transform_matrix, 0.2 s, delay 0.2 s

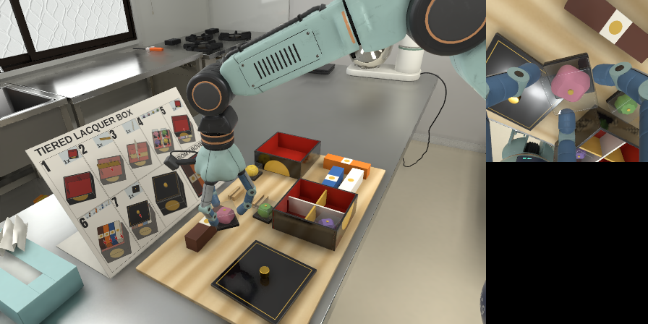R 565 72 122, 0 1 -100, -13 -99 -1, 53, tips 0 -36 146, 29 17 146, -29 17 146. Base. Camera 317 577 553, 32 -80 -50, -94 -35 -4
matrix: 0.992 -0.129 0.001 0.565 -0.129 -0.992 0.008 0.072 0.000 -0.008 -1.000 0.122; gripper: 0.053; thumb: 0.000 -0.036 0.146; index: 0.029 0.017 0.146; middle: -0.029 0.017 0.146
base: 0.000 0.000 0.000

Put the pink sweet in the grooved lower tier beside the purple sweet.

matrix: 0.779 -0.627 -0.002 0.490 -0.627 -0.779 0.004 -0.004 -0.004 -0.002 -1.000 0.129; gripper: 0.038; thumb: 0.000 -0.030 0.145; index: 0.021 0.012 0.144; middle: -0.022 0.013 0.144
